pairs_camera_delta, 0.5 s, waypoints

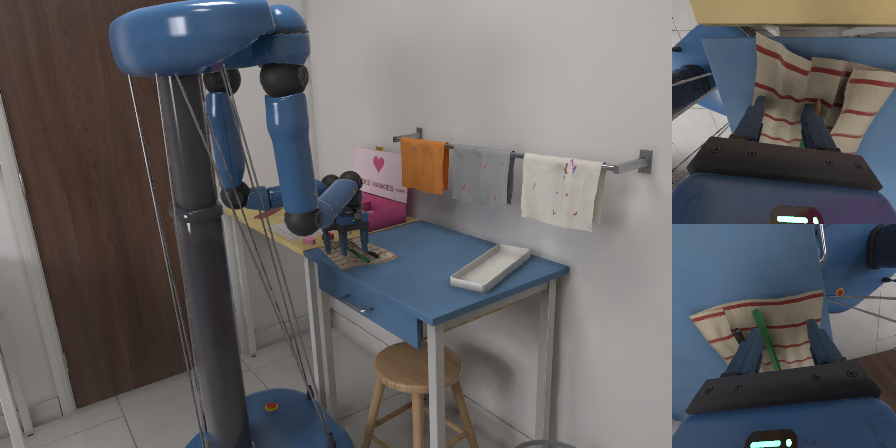R 60 84 1778, 7 96 29, -93 17 -33, 62. L 1 84 1908, 7 96 29, 93 -17 33, 51. Base. Camera 1431, -7 -96 -29

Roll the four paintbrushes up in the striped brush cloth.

R: position x=+0 y=+0 z=+0 | L: position x=-7 y=+4 z=-1 grip=+12 | base forward=+0 left=+0 turn_left=+0.0
